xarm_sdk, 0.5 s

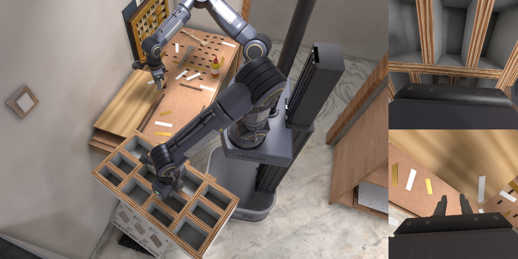R 509 -86 947, 0 0 -100, 53 -85 0, 31. L 296 471 1043, 0 0 -100, -43 -90 0, 18. Base. Camera 151 770 1879, 12 -55 -83, -98 -19 -2
right.set_servo_cartesian([509.1, -85.6, 947.0, 179.9, -0.2, 32.0])
right.set_gripper_position(240)
left.set_servo_cartesian([296.0, 471.5, 1043.4, -180.0, 0.0, -25.8])
left.set_gripper_position(139)
base.move(0.0, 0.0, 0.0)

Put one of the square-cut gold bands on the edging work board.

right.set_servo_cartesian([463.1, -4.8, 902.7, 180.1, 0.0, 29.7])
left.set_servo_cartesian([296.3, 471.1, 1049.1, -179.5, -0.8, -25.8])
left.set_gripper_position(0)
base.move(-0.1, 0.0, 0.0)
